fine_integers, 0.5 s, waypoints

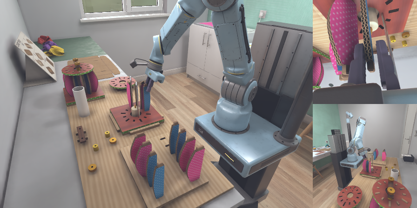R 372 -230 153, 39 0 -92, 0 100 0, 15. Base. Camera 677 475 540, -38 -76 -53, -89 45 0
37220,-23031,15306,-55,27450,42,1489,0,0,0

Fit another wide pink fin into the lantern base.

38287,-21128,21465,-2616,27331,558,1489,1,-1,0
